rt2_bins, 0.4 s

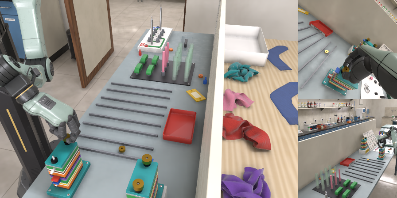R 154 -507 176, 0 0 -100, 85 -52 0, 17, tips 19 37 148, 31 73 149, 8 73 149, -13 50 69. Base. Camera 263 -1124 731, 21 78 -59, 96 -27 -1

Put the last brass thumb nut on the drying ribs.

0 128 128 132 127 128 148 251 128 128 128 128 128 128 128 128 128 128 128 127 128 128 128
